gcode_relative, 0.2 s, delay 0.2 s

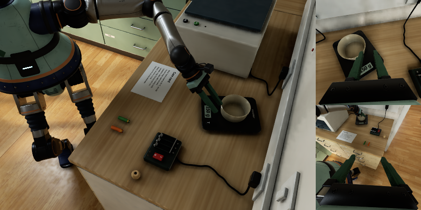R 308 -29 1150, 28 70 -65, 89 -45 -10, 80. L 513 627 915, 57 43 -70, 62 -78 3, 30. Camera 989 259 1654, -59 18 -79, 32 95 -2

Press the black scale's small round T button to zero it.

T2 G91 G1 X1.3 Y-5.2 Z-20.6 A0.1 B0.2 C0.0 S30.2
